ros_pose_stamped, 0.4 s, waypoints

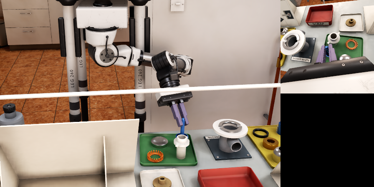R 620 283 99, 68 26 -69, 36 -93 1, 11. Camera 1633 124 663, -91 2 -41, 2 100 0
pose: {position: {x: 0.6201, y: 0.2830, z: 0.0992}, orientation: {x: -0.902, y: -0.171, z: -0.389, w: 0.071}}
gripper: {position: 0.0109}

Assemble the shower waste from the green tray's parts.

pose: {position: {x: 0.6151, y: 0.2905, z: 0.1567}, orientation: {x: -0.890, y: -0.228, z: -0.384, w: 0.095}}
gripper: {position: 0.0000}
